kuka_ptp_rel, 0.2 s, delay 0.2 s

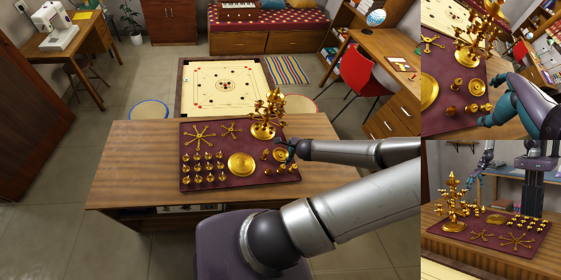R joints 79 56 45 119 39 -27 -73, 430 -265 970, 0 0 -100, 88 -48 0, 82, tips 15 -2 124, 23 93 125, 6 97 125, -10 40 66, -21 39 60. Torso joints 841. Base. Head -6 54. Camera 14 145 1717, 58 -6 -81, -10 -100 0

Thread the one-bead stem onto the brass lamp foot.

PTP_REL {A1 0.71, A2 1.65, A3 -0.65, A4 -0.94, A5 -3.23, A6 2.32, A7 -1.70}
GRIP(47.8)
SET_thumb({thumb_x -0.1, thumb_y 7.4, thumb_z 0.2})
SET_index({index_x -0.2, index_y -7.1, index_z -0.1})
SET_middle({middle_x 0.0, middle_y -6.5, middle_z 0.1})
